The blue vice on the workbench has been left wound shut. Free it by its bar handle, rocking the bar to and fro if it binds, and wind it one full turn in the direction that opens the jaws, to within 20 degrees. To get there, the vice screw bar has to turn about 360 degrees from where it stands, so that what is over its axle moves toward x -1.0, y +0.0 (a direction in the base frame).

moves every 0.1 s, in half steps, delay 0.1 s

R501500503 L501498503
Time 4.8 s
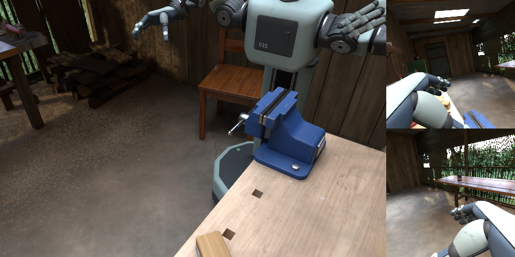C537 R468579472475557422403491524080t513490603i518589604m503590605r489590602e498521555 L581554407425564513549543576081t513510603i518411604m503411605r489410602e679576438

Rt506503501i500503499m500501500
Rt531522501i501508497m500508499r500503499
Rt549548489i503521488m500519496r499511496
Rt544570472i504527481m500530487r497524487
Rt512577460i504524481m500529483r496526483
Rt491557467i502515486m500517489r497519486
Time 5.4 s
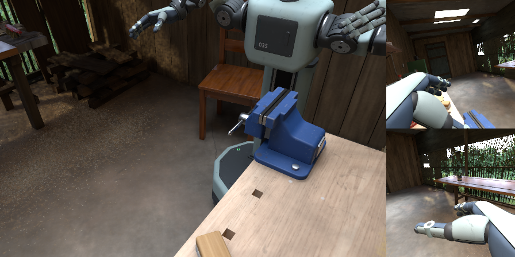C537 R468579472475557422403491524066t559529597i520607595m503607602r489601598e498521555 L581554407425564513549543576081t513510603i518411604m503411605r489410602e679576438

Rt483532480i501503497m501508493r498508494
Rt489511493i501500500
Rt493499504i501492508m500477514r500488509
Rt492491511i502484513m500430511r503450517
Rt486485515i501478516m501411478r506418493
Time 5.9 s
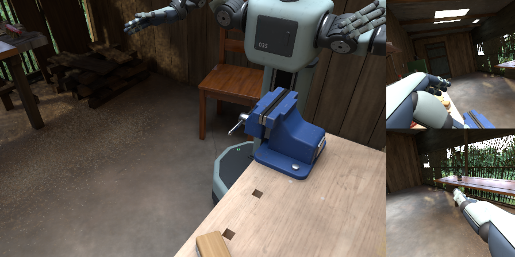C537 R468579472475557422403491524019t549584566i523616587m504615597r485613591e498521555 L581554407425564513549543576081t513510603i518411604m503411605r489410602e679576438

Rt481483514i502484510m501431454r506426459
Rt484491505i501490505m501471456r504458448
Rt490496500i500493503
Rt497498499m500500494
R499498502t500497501m500501495r500501496
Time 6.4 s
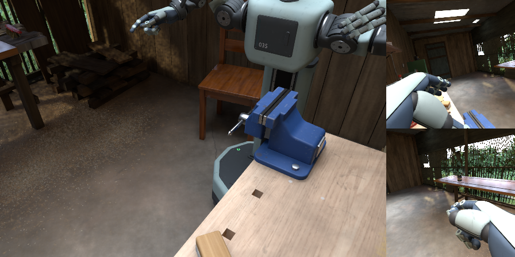C537 R468579472475557422403491524000t528569579i525595601m505533559r492531553e498521555 L581554407425564513549543576081t513510603i518411604m503411605r489410602e679576438

R502498477499492506500t501497501
R506498436498480514500t500498501
R509504411497472521500t499499500
R512512406498470523500
R517520413498470523500
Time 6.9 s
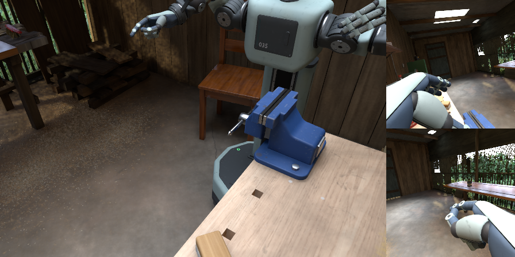C537 R469579460480554418402482512000t528566579i524592602m505534554r492532549e496522546 L581554407425564513549543576081t513510603i518411604m503411605r489410602e679576438

R523530424498470523500
R530540441496470522500
R538546458496470522500
R535542473498474519500
R529534485498478514500
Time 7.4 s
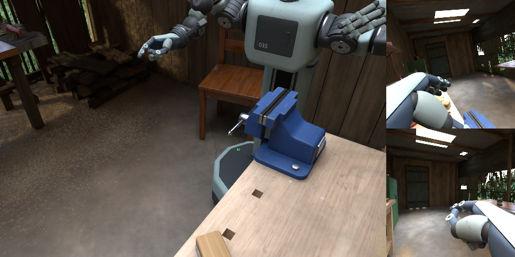C537 R477589439492549413410459484000t527565579i524592602m505534554r492532549e488531531 L581554407425564513549543576081t513510603i518411604m503411605r489410602e679576438

R527530491498480513500
R525528494498482513500
R522522495498484513500
R521516497497486510500
R521514497497488510500
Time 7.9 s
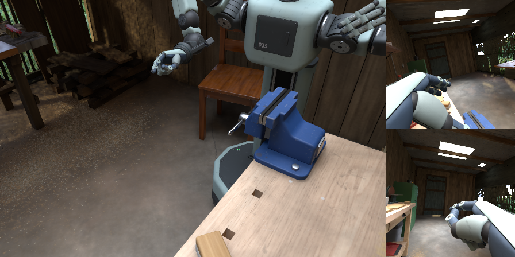C537 R483597437500549413419449472000t527565579i524592602m505534554r492532549e488533528 L581554407425564513549543576081t513510603i518411604m503411605r489410602e680576438

R519514498497488510500e557500412
R516514499498486508500e551520407
R516510499498486508500e528540423
R518508500496486509500e481554456
R519510502496484509500e431564500
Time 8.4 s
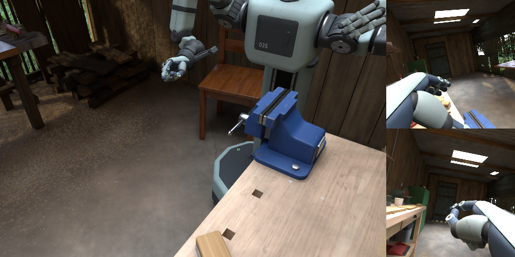C537 R488602436505549413429441462000t527565579i524592602m505534554r492532549e500535507 L581554406425564513549543576081t513510603i518411604m503411605r489410602e679576438

R520512505497482512500e402568538
R528512507496478518500e409570547
R536512508496472522500e434562541
R542510509495470524500e453546533
R541508511495470524500e462534533
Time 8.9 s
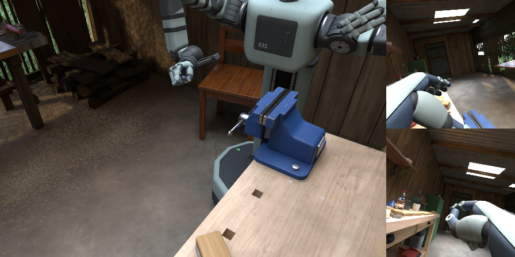C537 R495606436515549414445431452000t527565579i524592602m505534554r492532549e480552514 L581554407425565513549543576081t513510603i518411604m503411605r489410602e679576438

R540506513498470523500e472522535
R540502513498470523500e478512536
R541500515498470523500e484508534
R541498515498470523500e485506537
R540498514499470521500e492496527
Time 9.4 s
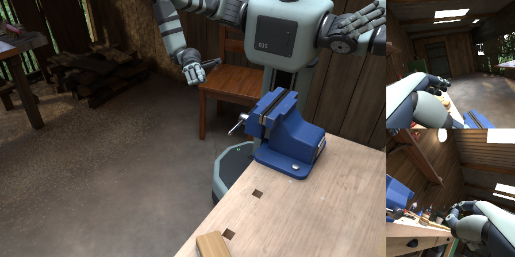C537 R507608439526552419477421443000t527565579i524592602m505534554r492532549e473558523 L581554407425564513549543576081t513510603i518411604m503411605r489410602e679576438

R537498511499470521500
R531500504498470523500
R525502494498470523500
R519504484498470523500
R518506476499474521500
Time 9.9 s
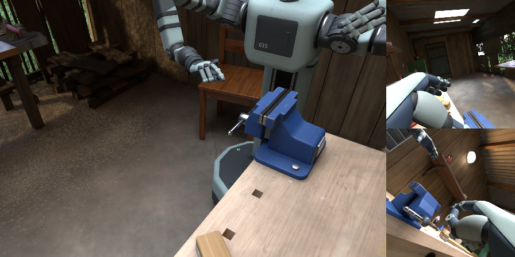C537 R516608440536557427511419442000t527565579i524592602m505534554r492532549e474554525 L581554407425564513549543576081t513510603i518411604m503411605r489410602e679576438

R530512470499478517500
R543518465499486511500
R553524463500494504500
R555526464
R548524470
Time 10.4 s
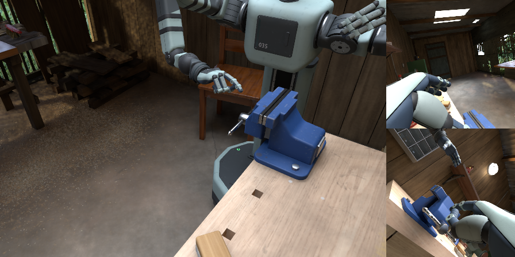C537 R526612431541562433532422446000t527565579i524592602m505534554r492532549e479554513 L581554407425564513549543576081t513510603i518411604m503411605r489410602e679576438

R541524475
R529522481
R520524490
R509528500
R503530504
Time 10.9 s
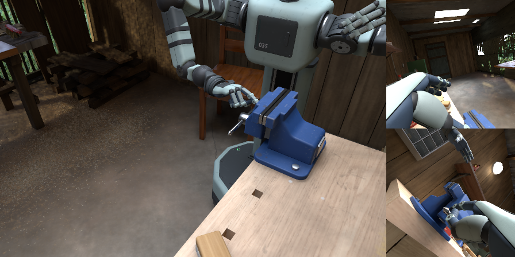C537 R536619424540562433532422446000t527565579i524592602m505534554r492532549e484561503 L581554407425564513549543576081t513510603i518411604m503411605r489410602e679576438

R500530504
R498530504
R499518502
Ri500496502
Ri500496501
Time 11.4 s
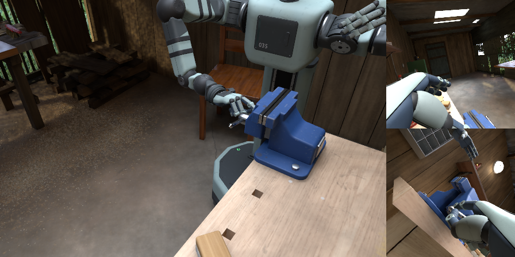C537 R537626424541562433531422446000t527565579i524595601m505534554r492532549e483567500 L581554407425564513549543576081t513510603i518411604m503411605r489410602e679576438

hold
Ri500497501
Ri500497501
R493514497
R484532488i499497501
R476548475
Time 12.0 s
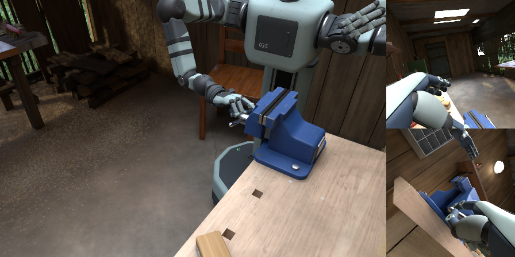C537 R536627424541562433531421447000t527565579i526594601m505534554r492532549e483568500 L581554407425564513549543576081t513510603i518411604m503411605r489410602e679576438

R470554461i497495502
R461546446
R454532434i496495502
R451508430i496495502
R452486433
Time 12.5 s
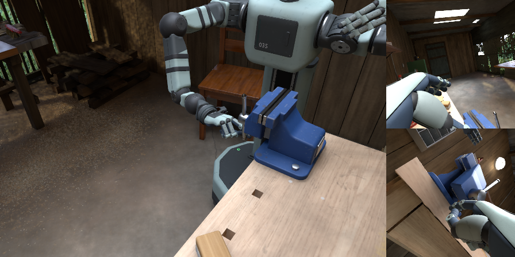C537 R527639410541562433532421447000t527565579i527591602m505534554r492532549e486583495 L581554407425564513549543576081t513510603i518411604m503411605r489410602e679576438

R459458443i495497501
R465438457
R476420475i495501500
R492412494i496502500
R507412517i497506499
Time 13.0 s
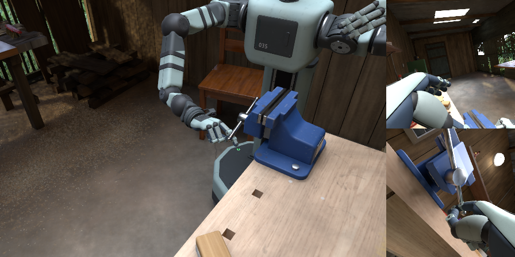C537 R519628399540562433532422446000t527565579i523583604m505534554r492532549e487578495 L581554406425564513549543576081t513510603i518411604m503411605r489410602e679576438

R522418537i499509497
R535434557i500512496
R543452572i501512496
R547478578e489460532
R547502578i504507498 L500498504
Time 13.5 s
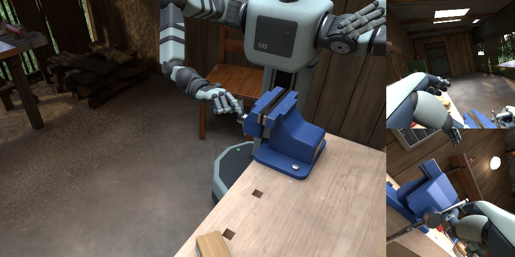C537 R524611409540562433531422446000t527565579i516589603m505534554r492532549e485558502 L581554406425564513549543576081t513510603i518411604m503411605r489410602e680576438

R541524568i506506498
R534542554499496502500i508504498
R525552536i509501499
R516550523i508497501
R507534512i507499500
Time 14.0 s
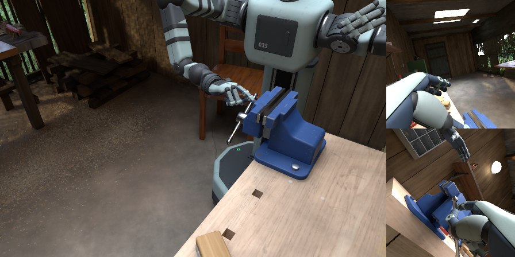C537 R533617423540562433531421446000t527565579i520601598m505534554r492532549e482560504 L581554407425564513549543576081t513510603i518411604m503411605r489410602e680576438

Ri507497501
R500504504i506496502 L500498504
Ri504495502
Ri502494503
Ri501492503
